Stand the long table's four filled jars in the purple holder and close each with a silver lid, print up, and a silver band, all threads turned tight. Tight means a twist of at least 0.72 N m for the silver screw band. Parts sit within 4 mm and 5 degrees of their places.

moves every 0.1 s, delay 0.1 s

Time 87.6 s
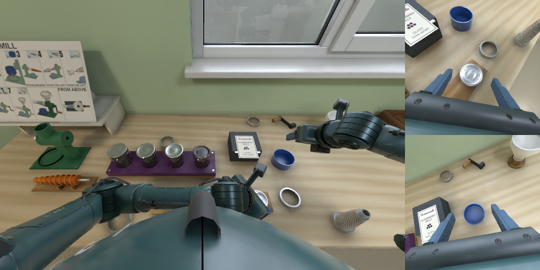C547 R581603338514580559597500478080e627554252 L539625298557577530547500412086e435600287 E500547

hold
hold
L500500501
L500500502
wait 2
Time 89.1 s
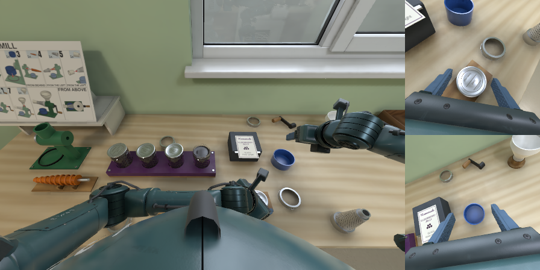C547 R581603338514580559597500478080e627554252 L545637301557576531547500412086e439602285 E500547

hold
L499500500500500500477
hold
L500500500
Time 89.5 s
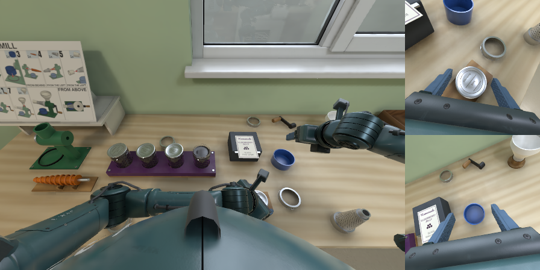C547 R581603338514580559597500478080e627554252 L545638301557576531547500412081e439602285 E500547

hold
hold
hold
hold
L500500500500500500496
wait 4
L500495500e501500499
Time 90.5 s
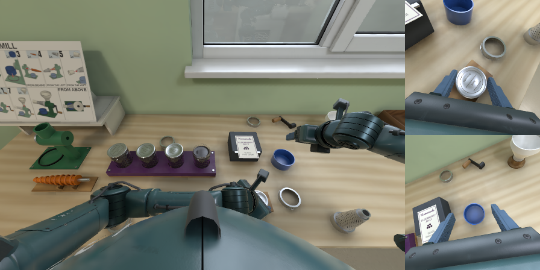C547 R581603338514580559597500478080e627554252 L545638301557576531547500412065e439602285 E500547

L498489501e500499501
L490482504500497500500e494497503
L479478509500494500500e486497504
L466476514500490500500e477497503
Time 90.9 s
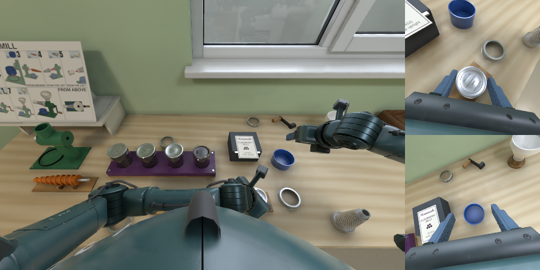C547 R581603338514580559597500478080e627555252 L542633302556576532550500413065e438602285 E500547

L456477518500487500500e470497501
L453478520500486500500e468495500
L452478520500486500500e468494499
L452478520500486501500e469492499
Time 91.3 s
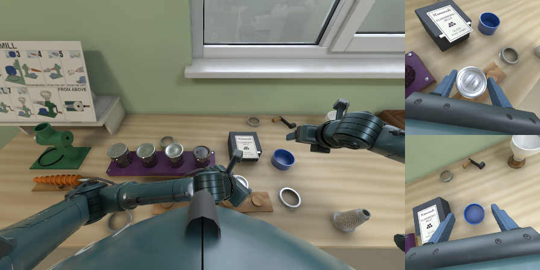C547 R581603338514580559597500478080e627554252 L524623309549576542565500424065e426600286 E500547

L452478519500486501500e470491498
L453478519500486500500e470490497
L455480518500487500500e472490497
L463484515500489500500
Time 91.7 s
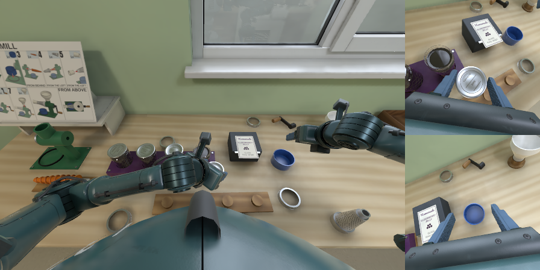C547 R581603338514580559597500478080e627554252 L504613318540577551579500438065e413596285 E500547

L472488511500492500500
L485493506
L495497502500498501500
L500500500
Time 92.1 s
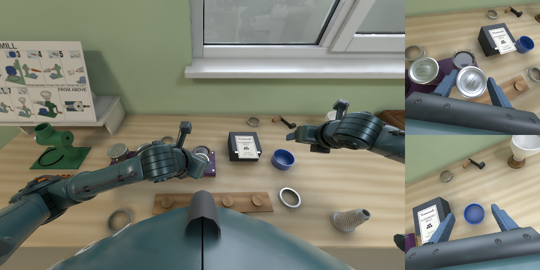C547 R581603338514580559597500478080e627554252 L494609322535577554584500446065e405593285 E500547

L501500500500500500500
hold
L499501502
L497503510
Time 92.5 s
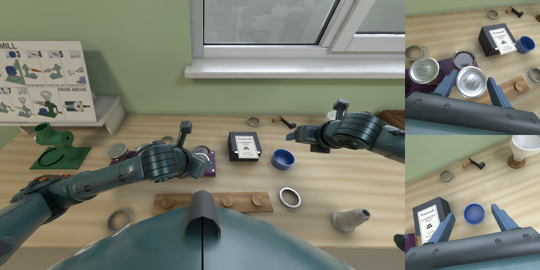C547 R581603338514580559597500478080e627554252 L494609322534577554585500447065e405593285 E500547

L496505519
L496506524
L498506524
L502505521
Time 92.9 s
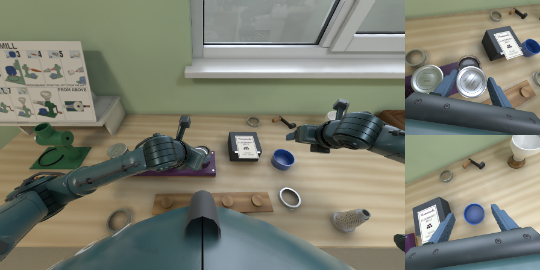C547 R581603338514580559597500478080e627554252 L493611330534577554585500447065e404591285 E500547

L506505518
L507505514
L506505510
L504505507
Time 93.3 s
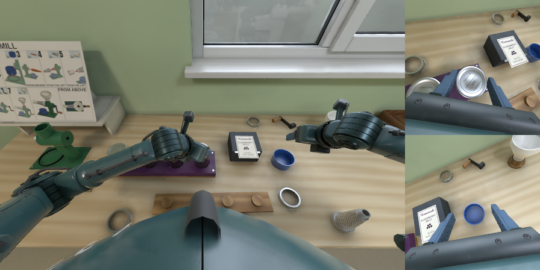C547 R581603338514580559597500478080e627554252 L495613337534577554585500447065e406591288 E500547

L503505504
hold
L500501500
hold
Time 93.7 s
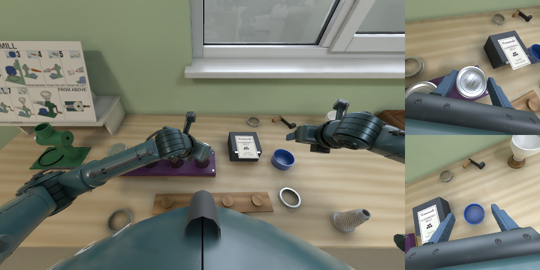C547 R581603338514580559597500478080e627554252 L496615339534577554585500447065e407591288 E500547

L500500500500500500514
hold
hold
hold
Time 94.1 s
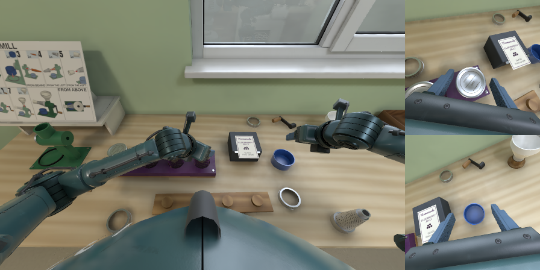C547 R581603338514580559597500478080e627554252 L496615339534577554585500447079e407591288 E500547

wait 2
R496506513500498500512 L499495498
R492512528501497500500 L496489495e498500499
R488516539502496500500 L488485491502499499500
R486517543503496500500 L480485486504497498503
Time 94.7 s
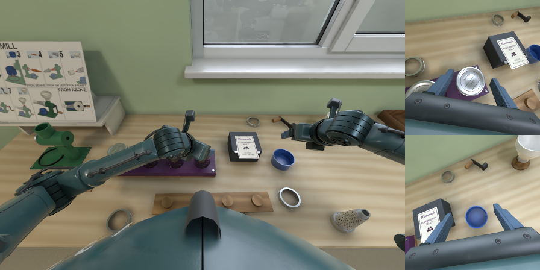C547 R580606343512580559598500480092e625558256 L495612338534577554585500447079e407591288 E500547

R485518545504496499500 L470491482507495496500
R486518546504495499500 L462499480509494495500
R486518547503495500500 L459506480511493494500
R486518547503496500500 L461511481511493494500
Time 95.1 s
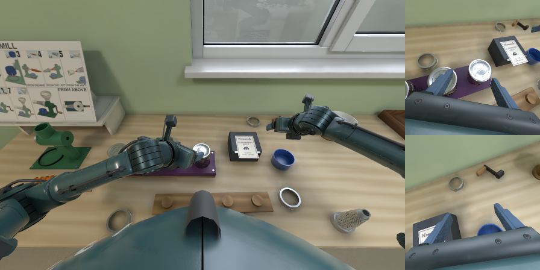C547 R574613362509577563599500486092e616569269 L483609331534569563588500452082e394590278 E500547

R485519547503496500500 L468521484511493495500
R486519546504495500500 L477528489510494496500
R487520545504495500500 L487529494508495497500
R489519541503496500500 L495523499507496498500
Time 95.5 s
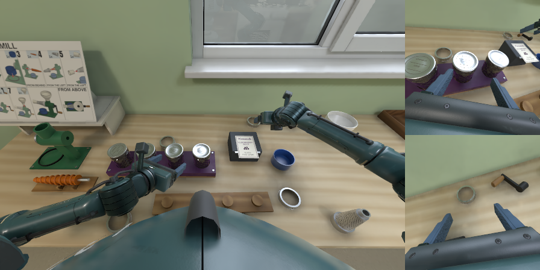C547 R568622383505574567600500493092e605575282 L469617324532556577592499461082e380589258 E500547

R492518533502497500500 L499514501
R496516524
R499510512
R500503504501500500500
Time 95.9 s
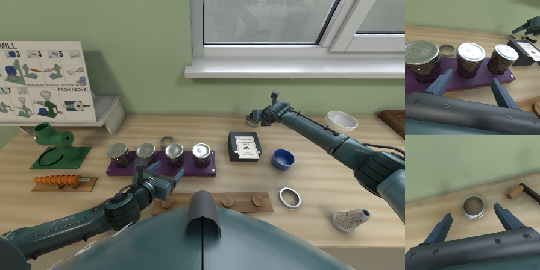C547 R565630397502573569600500497092e593578291 L468623324531550581594500465082e381592253 E500547

hold
hold
R501509506
R501518512
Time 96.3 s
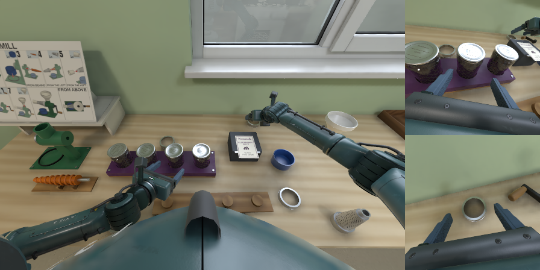C547 R565630398502572569600500497092e592578291 L468623324531550581594500465082e381592253 E500547

R501522515
R501520514
R501516511
R500512507
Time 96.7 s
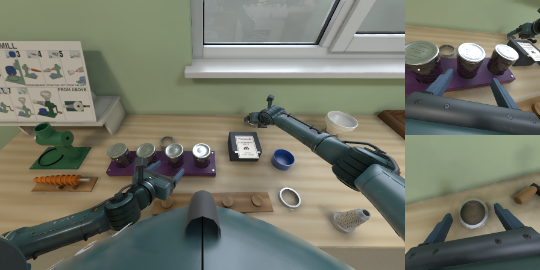C547 R565638404502572569600500497092e584579295 L468623324531550581594500465082e381592253 E500547

R500506504
R500502501
hold
R500500500500500500460
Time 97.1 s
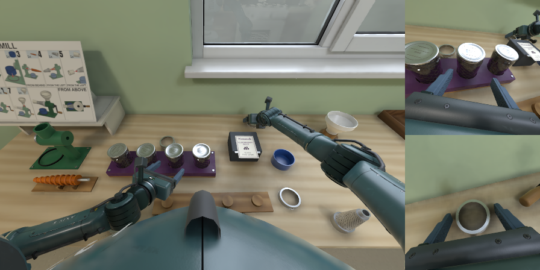C547 R565642406502572569600500497092e580579297 L468623324531550581594500465082e381592253 E500547

R500500500500500500460
R500500500500500500460
R500500500500500500460
R500500500500500500460
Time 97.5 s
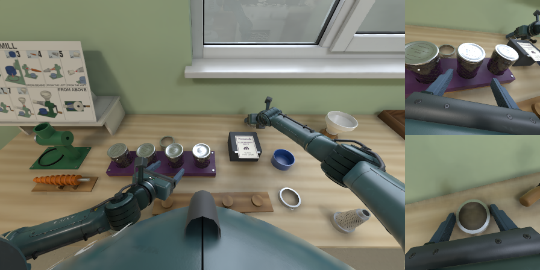C547 R565642406502572570600500498073e580580297 L468623324531550581594500465082e381592253 E500547

R500500500500500500490
R500500500500500500490
R500500500500500500490
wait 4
R500495500
R500488499
R496477496500498500500
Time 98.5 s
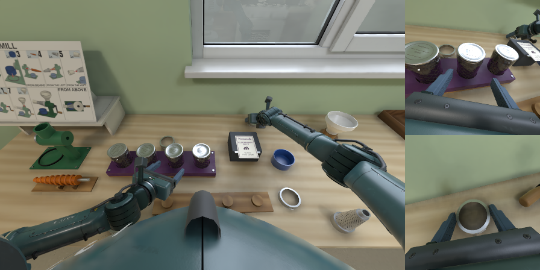C547 R565640406502572569600500498072e580579297 L468623324531550581594500465082e381592253 E500547

R491470491500496500500
R482466482500494500500
R474467474500492500500
R468472468500491500500
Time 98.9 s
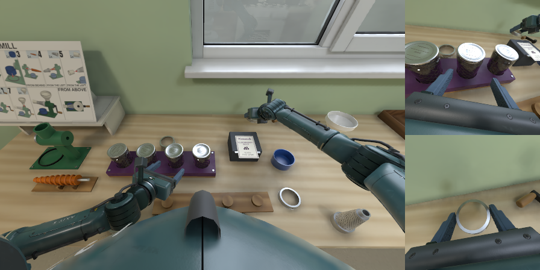C547 R559627400497572570600500504072e589577294 L468623324531550581594500465082e381592253 E500547

R465479465499491500500
R463484463499491500500
R462487463500491500500
R461489462500491500500
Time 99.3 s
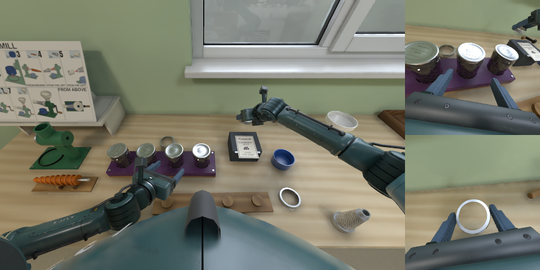C547 R544618385488572569599500517072e597576289 L468623324531550581594500465082e381592253 E500547

R461491461499491500500
R462491461499491500500e500506495
R462491462500491500500
R461491462500491501500
